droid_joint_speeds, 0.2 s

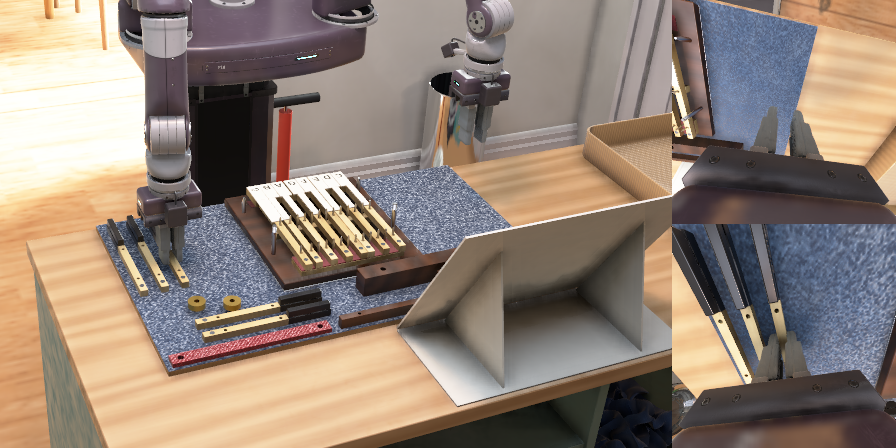R joints 14 37 38 91 1 14 -15, 410 -276 887, 0 1 -100, 1 100 1, 11. L joints 18 19 31 104 1 27 -19, 393 296 1008, 0 0 -100, 1 100 0, 21. Torso joints 806. Base. Camera 1899 -732 1919, -76 39 -53, 42 91 6

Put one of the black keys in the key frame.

[0.00, -0.31, -0.06, 0.20, -0.01, 0.17, 0.01, 1.00, 0.00, 0.00, 0.00, 0.01, 0.00, 0.00, 0.00, 0.78, 0.000, 0.000, 0.000, 0.00]
